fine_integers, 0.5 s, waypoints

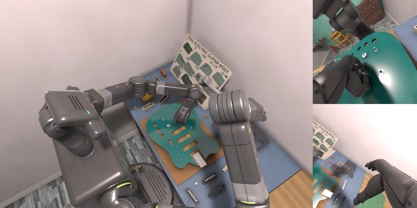R 447 -184 1339, 0 0 -100, 100 0 0, 96, tips 15 -12 123, 21 106 124, 4 106 125, -13 107 122, -28 104 102. L 441 113 869, 0 -1 -100, 95 30 0, 7, tips 17 -31 106, 18 -62 108, 7 -45 62, -10 -43 56, -22 -42 51. Base. Camera 126 -319 1890, 21 50 -84, 86 -51 -9
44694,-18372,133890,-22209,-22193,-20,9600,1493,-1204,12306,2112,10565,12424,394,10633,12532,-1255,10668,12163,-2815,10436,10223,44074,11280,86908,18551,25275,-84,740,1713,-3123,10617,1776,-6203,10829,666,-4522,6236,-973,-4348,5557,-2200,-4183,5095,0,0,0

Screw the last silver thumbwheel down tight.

44637,-18332,133912,-22210,-22198,-11,9600,1492,-1200,12307,2112,10562,12425,393,10631,12533,-1256,10666,12164,-2816,10434,10224,43838,11428,87011,21861,22612,45,0,1830,-3555,10436,1927,-5535,10490,669,-4486,6262,-983,-4374,5539,-2167,-4184,5096,-3,1,2
